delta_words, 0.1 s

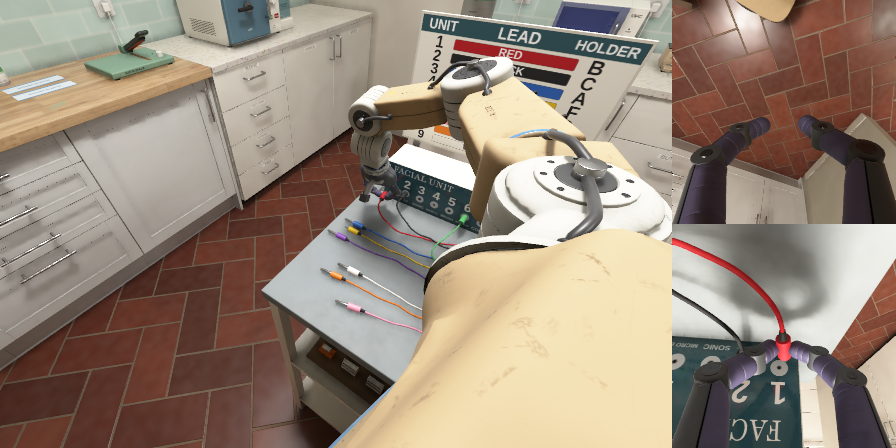R 129 537 668, 24 89 39, -85 0 53, 7, tips 0 -13 145, 0 12 146. L -421 403 -148, -9 100 0, -8 0 -100, 25, tips 0 21 146, 0 -20 147. Base. Head -55 44. Camera 591, 0 70 72, 100 0 0

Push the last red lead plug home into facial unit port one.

R right 6 down 4 away 7 cw 4 close 7t500509496i500487494 L right 0i500500500 B500500500 E500500
